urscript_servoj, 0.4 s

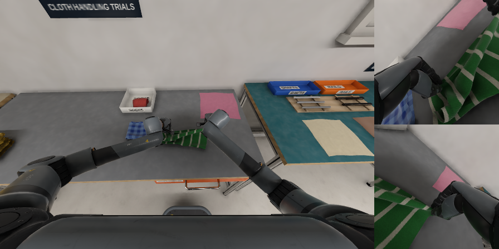R joints 17 25 -37 100 4 -71 46, 580 -124 853, -1 0 -100, 100 0 -1, 0, tips 17 40 124, 24 54 126, 6 54 125, -13 48 120. L joints 32 47 -65 101 16 -53 63, 572 120 822, 1 1 -100, -98 19 -1, 0, tips 16 -36 123, 24 -51 125, 6 -53 125, -13 -48 121. Torso joints 712. Base. Head 0 52. Camera 125 0 1460, 62 0 -79, 0 -100 0
servoj([0.2939, 0.4278, -0.6477, 1.7471, 0.0734, -1.2372, 0.7975]) # right
rq_move(255) # right
set_thumb([0.017, 0.040, 0.124]) # right
set_index([0.024, 0.054, 0.126]) # right
set_middle([0.006, 0.054, 0.125]) # right
set_ring([-0.013, 0.048, 0.120]) # right
servoj([0.5665, 0.8222, -1.1266, 1.7659, 0.2758, -0.9296, 1.1076]) # left
rq_move(255) # left
set_thumb([0.016, -0.036, 0.123]) # left
set_index([0.024, -0.051, 0.125]) # left
set_middle([0.006, -0.053, 0.125]) # left
set_ring([-0.013, -0.048, 0.121]) # left
set_torso([0.712])
set_base([0.000, 0.000, 0.0000])
set_head([-0.0016, 0.9079])

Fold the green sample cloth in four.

servoj([0.3147, 0.4331, -0.6230, 1.8089, 0.0998, -1.3152, 0.7795]) # right
set_thumb([0.019, 0.061, 0.116]) # right
set_index([0.023, 0.040, 0.120]) # right
set_middle([0.006, 0.047, 0.122]) # right
set_ring([-0.012, 0.048, 0.120]) # right
servoj([0.5902, 0.8629, -1.0735, 1.8636, 0.3397, -1.0468, 1.1199]) # left
set_thumb([0.019, -0.055, 0.116]) # left
set_index([0.023, -0.039, 0.120]) # left
set_middle([0.006, -0.048, 0.122]) # left
set_ring([-0.012, -0.048, 0.121]) # left
set_base([0.000, 0.000, 0.0002])
set_head([-0.0002, 0.9077])
